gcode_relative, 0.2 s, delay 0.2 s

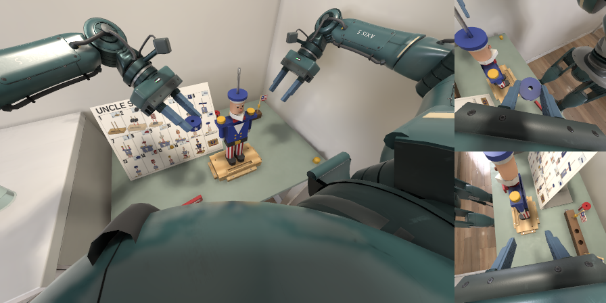R 440 -430 284, 4 56 -83, 100 -7 1, 59. L 398 -98 325, -51 -48 -71, -68 73 -1, 39. Base. Head -29 52. Camera 96 -36 573, 54 -30 -78, -48 -88 0

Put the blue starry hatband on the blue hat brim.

T2 G91 G1 X10.3 Y-22.5 Z27.7 A0.0 B0.1 C8.7 S29.4
